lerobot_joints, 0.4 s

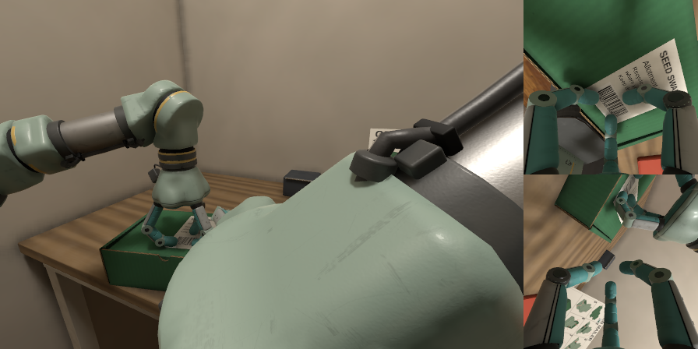R joints 158 5 -104 133 -131 83 -77, 394 60 953, 90 21 -39, 38 9 92, 29, tips 0 -23 146, 19 11 146, -19 11 146. L joints 123 38 -93 96 -110 131 12, 457 198 877, 1 0 -100, 100 -2 1, 36, tips 0 26 132, 22 -13 132, -22 -13 132. Torso joints 45. Base. Head 7 17. Camera 116 13 1125, 95 12 -30, 13 -99 0
{"right_j1.pos": 157.9, "right_j2.pos": 5.0, "right_j3.pos": -104.4, "right_j4.pos": 133.4, "right_j5.pos": -130.7, "right_j6.pos": 82.5, "right_j7.pos": -77.4, "right_grip.pos": 20, "right_thumb_x.pos": 0.0, "right_thumb_y.pos": -22.7, "right_thumb_z.pos": 146.5, "right_index_x.pos": 19.5, "right_index_y.pos": 11.5, "right_index_z.pos": 146.4, "right_middle_x.pos": -19.3, "right_middle_y.pos": 11.1, "right_middle_z.pos": 146.5, "left_j1.pos": 122.8, "left_j2.pos": 37.7, "left_j3.pos": -93.1, "left_j4.pos": 95.7, "left_j5.pos": -110.1, "left_j6.pos": 130.6, "left_j7.pos": 12.1, "left_grip.pos": 25, "left_thumb_x.pos": 0.0, "left_thumb_y.pos": 25.8, "left_thumb_z.pos": 131.8, "left_index_x.pos": 22.2, "left_index_y.pos": -13.0, "left_index_z.pos": 132.1, "left_middle_x.pos": -22.5, "left_middle_y.pos": -12.7, "left_middle_z.pos": 132.1, "t1.pos": 44.8, "forward.pos": 0.0, "left.pos": 0.0, "turn_left.pos": 0.0, "pan.pos": 7.5, "tilt.pos": 17.2}

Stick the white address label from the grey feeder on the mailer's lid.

{"right_j1.pos": 158.0, "right_j2.pos": 5.0, "right_j3.pos": -104.4, "right_j4.pos": 133.4, "right_j5.pos": -130.7, "right_j6.pos": 82.5, "right_j7.pos": -77.4, "right_grip.pos": 20, "right_thumb_x.pos": 0.0, "right_thumb_y.pos": -22.8, "right_thumb_z.pos": 146.5, "right_index_x.pos": 18.8, "right_index_y.pos": 11.3, "right_index_z.pos": 146.4, "right_middle_x.pos": -19.4, "right_middle_y.pos": 11.1, "right_middle_z.pos": 146.4, "left_j1.pos": 126.9, "left_j2.pos": 36.2, "left_j3.pos": -95.3, "left_j4.pos": 91.2, "left_j5.pos": -109.3, "left_j6.pos": 134.1, "left_j7.pos": 6.9, "left_grip.pos": 34, "left_thumb_x.pos": 0.0, "left_thumb_y.pos": 34.7, "left_thumb_z.pos": 135.1, "left_index_x.pos": 31.2, "left_index_y.pos": -17.9, "left_index_z.pos": 136.4, "left_middle_x.pos": -31.4, "left_middle_y.pos": -18.6, "left_middle_z.pos": 136.4, "t1.pos": 44.5, "forward.pos": -0.1, "left.pos": -0.1, "turn_left.pos": 0.0, "pan.pos": 7.4, "tilt.pos": 17.2}
